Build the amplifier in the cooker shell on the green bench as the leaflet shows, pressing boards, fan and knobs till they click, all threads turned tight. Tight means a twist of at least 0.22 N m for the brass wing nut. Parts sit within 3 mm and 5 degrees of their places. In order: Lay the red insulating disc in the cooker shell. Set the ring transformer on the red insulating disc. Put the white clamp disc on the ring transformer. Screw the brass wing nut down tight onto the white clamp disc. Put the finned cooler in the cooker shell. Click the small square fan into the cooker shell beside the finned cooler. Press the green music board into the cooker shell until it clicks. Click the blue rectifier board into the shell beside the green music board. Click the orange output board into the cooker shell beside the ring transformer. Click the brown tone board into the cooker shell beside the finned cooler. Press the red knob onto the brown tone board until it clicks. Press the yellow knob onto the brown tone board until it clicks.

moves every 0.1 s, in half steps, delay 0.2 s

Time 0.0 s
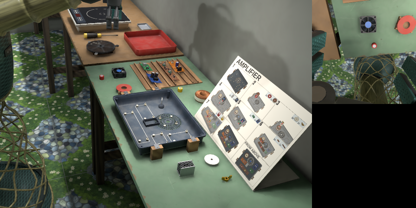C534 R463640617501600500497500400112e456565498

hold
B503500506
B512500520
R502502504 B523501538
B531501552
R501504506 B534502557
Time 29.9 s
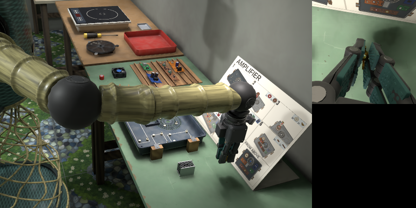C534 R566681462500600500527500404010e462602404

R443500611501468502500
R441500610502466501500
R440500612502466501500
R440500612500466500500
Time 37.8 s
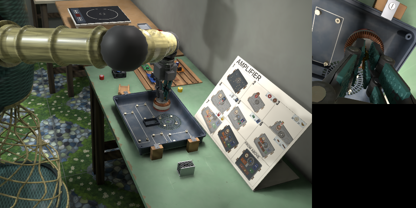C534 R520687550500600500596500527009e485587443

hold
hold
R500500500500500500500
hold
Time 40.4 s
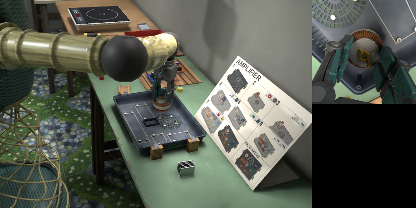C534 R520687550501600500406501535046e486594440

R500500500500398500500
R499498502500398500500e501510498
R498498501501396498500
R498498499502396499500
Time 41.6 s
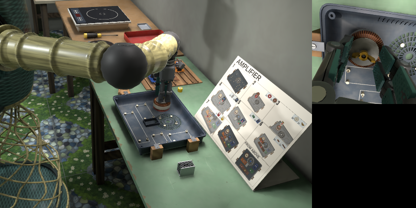C534 R520687550500600500548500412046e486598438

R500500500500406500460
R498500499500446500460
R500500500500494500460
R500500500500548500477e500502500
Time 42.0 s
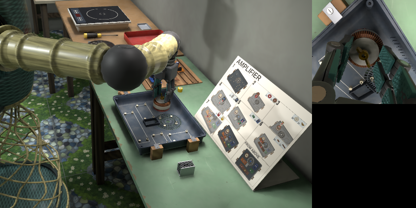C534 R520686550499600500589501455034e486599438

R500498500500586500500
R500498500498602499500
R500498500498604499500e500498500
R500498500500604500500
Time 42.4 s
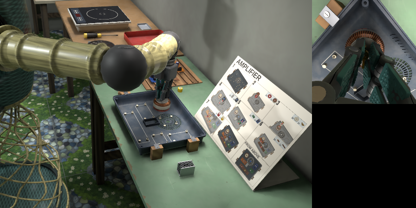C534 R520687550499600501564501423010e486598439

R500500500500602500500
R500500500499602502500
R500500500499604502500e499494502
R500500500499604502500
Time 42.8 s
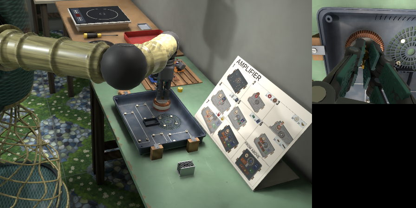C534 R520687550500600501491501400010e486597439

R500500500499602502500e501494504
R500500500499602502500
R500500500499604502500e501494504
R502500501499604502500
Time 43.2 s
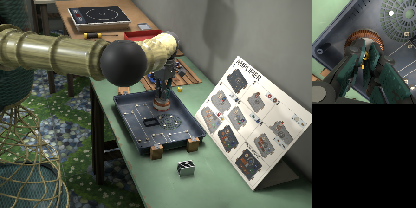C534 R520687550501600501424501435009e486595439

R502500501499604502500e501500502
R500500500499602502500
R500500500499604502500
R500500500499604502500
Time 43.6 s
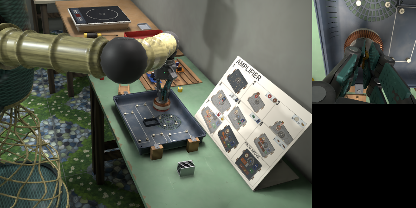C534 R520687550501600500400501507009e486594440

R500500500499602502500e499494502
R500500500499604502500
R500500500499604502500
R500500500499602502500e501494504
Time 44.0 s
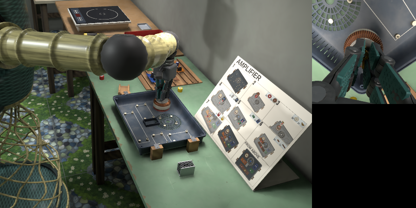C534 R520687550501600500434501575009e486592441

R500500500499602502500
R500500500499604502500
R500500500499604502500e501494504
R500500500499604502500
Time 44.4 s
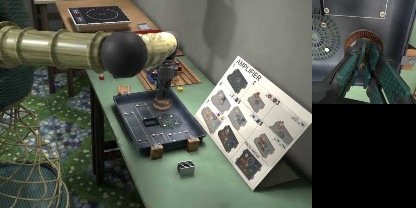C534 R520687550501600500506500600009e486590442

R500500500499604502500
R500500500499604502500e499494502
R500500500499602502500
R500500500499602502500
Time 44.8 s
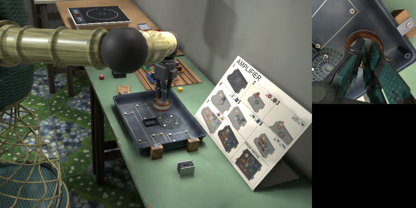C534 R520687550500600499575500567009e486588442

R500500500499590502500
R500500500501552502500
hold
hold
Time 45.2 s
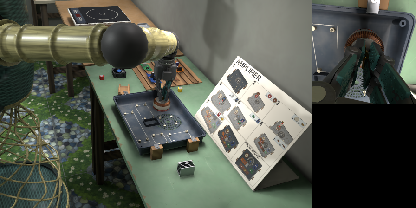C534 R520687550500600500600500503009e485586443

R500500500500498500536
R500500500500490500500
R500500500500454500500e500514492
R500500500502416501500
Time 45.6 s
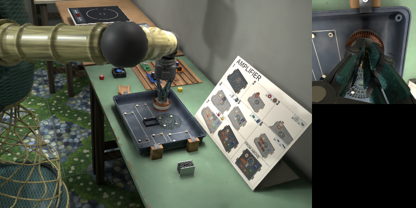C534 R520687550500600500600500505023e485586443

R499500502502400501500
R499500502500398500500
R499498502500396500500
R499498502501396498500e501514496
